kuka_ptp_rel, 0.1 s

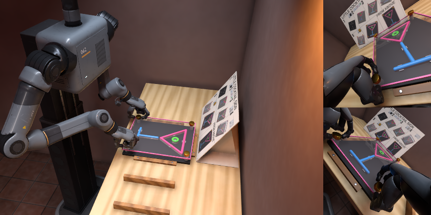R joints -10 48 -67 129 -21 -55 54, 283 -58 38, 0 0 -100, 88 48 0, 17, tips 17 23 108, 26 70 109, 6 44 73, -13 40 65. L joints -36 37 -54 129 -46 -76 93, 239 160 37, -1 -1 -100, -86 -51 1, 18, tips 16 -22 107, 26 -69 109, 6 -44 68, -13 -41 59. Torso joints 814. Base. Camera 798 -937 1006, -29 75 -59, 93 37 1

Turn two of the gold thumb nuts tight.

R: PTP_REL {A1 6.83, A2 4.02, A3 -3.55, A4 0.59, A5 8.86, A6 5.52, A7 -9.06}
R: GRIP(10.9)
R: SET_thumb({thumb_x -0.5, thumb_y 1.0, thumb_z 0.0})
R: SET_index({index_x -1.0, index_y -2.3, index_z -0.9})
L: PTP_REL {A1 -0.61, A2 -6.60, A3 1.27, A4 -2.39, A5 -1.71, A6 -5.35, A7 4.61}
L: GRIP(11.4)
